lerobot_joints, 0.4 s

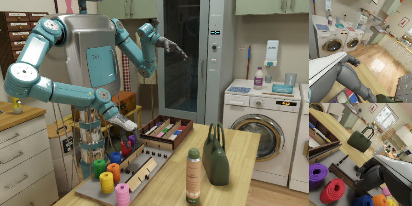R joints 44 58 -81 113 7 -56 82, 433 -253 83, 9 1 -100, 100 -1 9, 14, tips 15 32 124, 21 61 125, 4 61 125. L joints 32 22 -23 143 7 -110 124, 464 165 394, 67 -59 -45, -48 -81 35, 96, tips 15 12 123, 21 -106 124, 4 -106 125. Torso joints 410. Base. Camera 922 -1004 551, -43 85 -31, 90 44 -2
{"right_j1.pos": 43.5, "right_j2.pos": 57.6, "right_j3.pos": -81.0, "right_j4.pos": 113.0, "right_j5.pos": 6.8, "right_j6.pos": -55.7, "right_j7.pos": 81.8, "right_grip.pos": 14, "right_thumb_x.pos": 15.5, "right_thumb_y.pos": 32.3, "right_thumb_z.pos": 124.5, "right_index_x.pos": 21.2, "right_index_y.pos": 60.7, "right_index_z.pos": 125.2, "right_middle_x.pos": 4.3, "right_middle_y.pos": 61.1, "right_middle_z.pos": 125.1, "left_j1.pos": 31.7, "left_j2.pos": 21.7, "left_j3.pos": -23.4, "left_j4.pos": 143.3, "left_j5.pos": 6.8, "left_j6.pos": -109.9, "left_j7.pos": 124.4, "left_grip.pos": 100, "left_thumb_x.pos": 15.1, "left_thumb_y.pos": 11.9, "left_thumb_z.pos": 123.1, "left_index_x.pos": 21.2, "left_index_y.pos": -105.6, "left_index_z.pos": 124.2, "left_middle_x.pos": 4.1, "left_middle_y.pos": -106.2, "left_middle_z.pos": 125.3, "t1.pos": 409.8, "forward.pos": 0.0, "left.pos": 0.0, "turn_left.pos": 0.0}

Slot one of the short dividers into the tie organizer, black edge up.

{"right_j1.pos": 42.0, "right_j2.pos": 55.8, "right_j3.pos": -81.2, "right_j4.pos": 110.2, "right_j5.pos": 4.6, "right_j6.pos": -55.0, "right_j7.pos": 82.5, "right_grip.pos": 15, "right_thumb_x.pos": 15.7, "right_thumb_y.pos": 32.6, "right_thumb_z.pos": 124.4, "right_index_x.pos": 21.0, "right_index_y.pos": 61.5, "right_index_z.pos": 125.9, "right_middle_x.pos": 4.5, "right_middle_y.pos": 61.9, "right_middle_z.pos": 125.5, "left_j1.pos": 31.7, "left_j2.pos": 21.7, "left_j3.pos": -23.4, "left_j4.pos": 143.3, "left_j5.pos": 6.8, "left_j6.pos": -109.9, "left_j7.pos": 124.4, "left_grip.pos": 100, "left_thumb_x.pos": 15.1, "left_thumb_y.pos": 11.9, "left_thumb_z.pos": 123.1, "left_index_x.pos": 21.2, "left_index_y.pos": -105.6, "left_index_z.pos": 124.3, "left_middle_x.pos": 4.1, "left_middle_y.pos": -106.1, "left_middle_z.pos": 125.3, "t1.pos": 409.8, "forward.pos": -0.1, "left.pos": -0.1, "turn_left.pos": 0.0}
